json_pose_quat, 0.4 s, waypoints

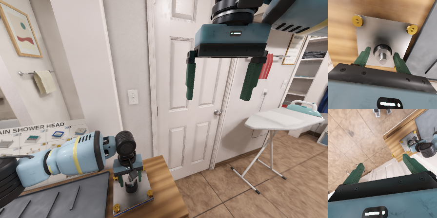R 419 -106 487, 0 0 -100, 0 100 0, 110. L 513 161 67, 0 1 -100, -34 94 0, 65. Base. Camera 181 3 544, 93 3 -36, 3 -100 0
{"right": {"position": [0.419, -0.106, 0.487], "rotation": [0.001, 0.000, 1.000, 0.001], "gripper": 0.110}, "left": {"position": [0.513, 0.161, 0.067], "rotation": [0.001, -0.171, 0.985, 0.003], "gripper": 0.065}, "base": [0.000, 0.000, 0.000]}

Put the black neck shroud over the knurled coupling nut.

{"left": {"position": [0.497, 0.163, 0.138], "gripper": 0.098}}
